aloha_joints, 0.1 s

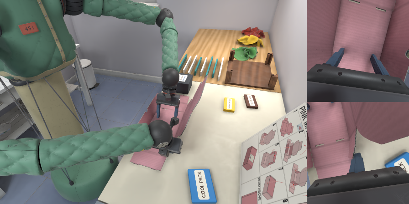R joints 64 26 -82 81 86 -64 -56, 829 34 42, -6 44 -90, 97 25 6, 0. L joints 61 55 -88 109 73 -55 -21, 684 218 17, 9 -33 -94, -96 -27 0, 80. Torso joints 783. Base. Camera 1113 -410 699, -50 62 -61, 80 59 -6
[1.057, 0.963, -1.542, 1.902, 1.273, -0.966, -0.361, 0.73, 1.112, 0.453, -1.434, 1.422, 1.501, -1.109, -0.970, 0.00, 0.783, 0.000, 0.000, 0.000]

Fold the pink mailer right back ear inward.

[1.051, 0.958, -1.546, 1.893, 1.270, -0.960, -0.364, 0.73, 1.078, 0.524, -1.453, 1.578, 1.332, -0.968, -0.850, 0.00, 0.783, 0.000, 0.000, 0.000]
